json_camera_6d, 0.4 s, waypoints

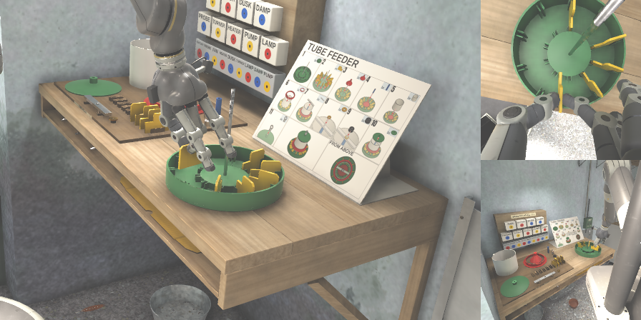R -110 -36 1264, 13 85 51, 70 28 -66, 0, tips 0 -13 175, 30 98 176, 0 10 178, -30 98 175. Camera 1433, 10 -91 -40
{"arm": {"position": [-0.110, -0.036, 1.264], "rotation": [0.703, -0.445, 0.555, 0.698, 0.285, -0.657], "gripper": 0.000, "thumb": [0.000, -0.013, 0.175], "index": [0.030, 0.098, 0.176], "middle": [0.000, 0.010, 0.178], "ring": [-0.030, 0.098, 0.175]}}

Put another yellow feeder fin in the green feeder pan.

{"arm": {"position": [-0.099, -0.020, 1.244], "rotation": [0.696, -0.454, 0.557, 0.704, 0.278, -0.653], "gripper": 0.000, "thumb": [0.000, -0.002, 0.171], "index": [0.030, 0.098, 0.176], "middle": [0.000, -0.007, 0.170], "ring": [-0.030, 0.098, 0.175]}}
